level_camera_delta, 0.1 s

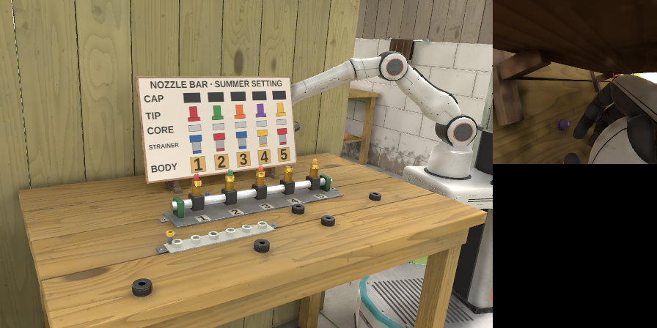R -13 439 1488, -46 88 10, -40 -10 -91, 11, tips 24 44 155, 25 89 156, 9 62 106, -14 57 94, -30 55 85. Base. Camera 467, 1 29 96, 100 -5 0

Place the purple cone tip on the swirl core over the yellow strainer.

R500500500500500501500t500500500i500500500m500500500r500500499l501500499 B500500500
